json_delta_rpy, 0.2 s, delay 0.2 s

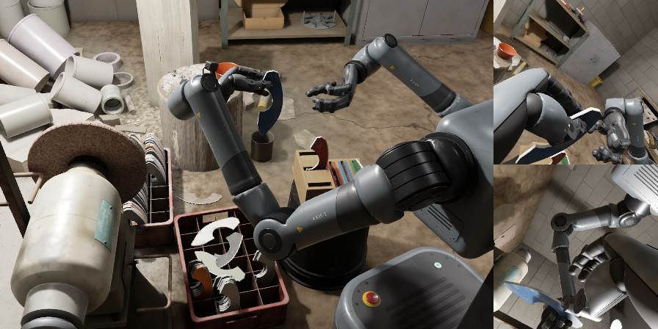R 508 103 652, 24 97 -7, -97 24 0, 31, tips 16 23 123, 26 71 124, 6 70 124, -13 40 66. L 548 227 710, -38 -91 -17, -93 37 8, 0, tips 17 -37 123, 24 -52 125, 6 -53 124, -13 -48 121. Base. Camera -305 760 1302, 66 -38 -65, -48 -88 2

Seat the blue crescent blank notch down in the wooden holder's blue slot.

{}
